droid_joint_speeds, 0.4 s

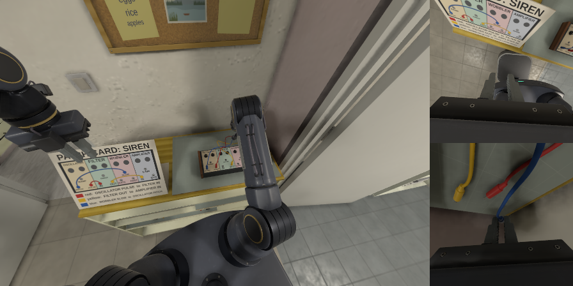R joints 2 59 -33 80 -77 27 -60, 587 -516 52, 28 -67 -69, 93 38 0, 9. L joints -32 4 -11 85 -18 98 19, 375 205 430, 0 0 -100, 0 -100 0, 22. Torso joints 517. Base. Camera 44 -30 745, 58 -24 -78, -39 -92 0

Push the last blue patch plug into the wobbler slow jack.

[0.49, -0.73, 0.93, -0.21, 1.12, 0.72, -1.72, 1.00, 0.00, 0.00, 0.00, 0.00, 0.00, 0.00, 0.00, 0.80, 0.000, 0.000, 0.000, 0.000]
